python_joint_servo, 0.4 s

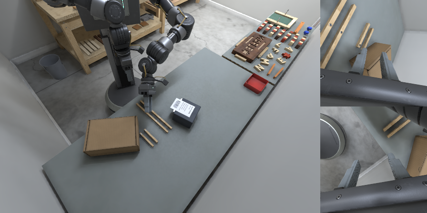R joints 117 -2 -120 92 -58 18 -87, 540 -13 1031, 14 0 -99, 99 2 14, 60. L joints 80 15 -89 77 -38 -40 4, 751 30 984, 76 -25 -61, 45 -47 76, 30. Torso joints 760. Base. Camera 1108 -67 1594, -49 22 -84, 35 94 4
right.servo_j([2.048, -0.039, -2.093, 1.613, -1.019, 0.314, -1.510])
right.gripper.move(0.060)
left.servo_j([1.395, 0.257, -1.550, 1.340, -0.660, -0.690, 0.063])
left.gripper.move(0.030)
torso.move(0.760)
base.move(0.000, 0.000, 0.000)

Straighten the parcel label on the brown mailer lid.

right.servo_j([2.048, -0.039, -2.093, 1.615, -1.019, 0.314, -1.509])
left.servo_j([1.323, 0.299, -1.590, 1.469, -0.470, -1.034, 0.174])
